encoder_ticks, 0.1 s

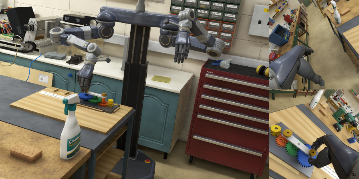R joints 63 77 -105 123 35 -74 77, 431 -207 98, 0 -1 -100, 99 -12 0, 33, tips 15 23 125, 24 71 126, 7 71 125, -10 41 60, -22 40 54. L joints 66 94 -50 108 81 -99 38, 447 276 360, 0 0 -100, -100 0 0, 96, tips 15 12 123, 21 -106 124, 4 -106 125, -13 -107 122, -28 -104 102. Torso joints 649. Base. Camera 2034 262 724, -93 -11 -34, -16 98 11
2766,2929,849,3452,2444,1207,2919,33,15,23,125,24,71,126,7,71,125,-10,41,60,-22,40,54,2802,3112,1484,3281,2973,918,2486,96,15,12,123,21,-106,124,4,-106,125,-13,-107,122,-28,-104,102,649,0,0,2048

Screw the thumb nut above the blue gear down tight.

2843,3023,809,3422,2591,1494,2618,33,15,24,125,24,71,126,7,70,125,-10,40,65,-21,39,57,2801,3112,1482,3279,2972,919,2484,96,15,12,123,21,-106,124,4,-106,125,-13,-107,122,-28,-104,102,649,0,0,2048
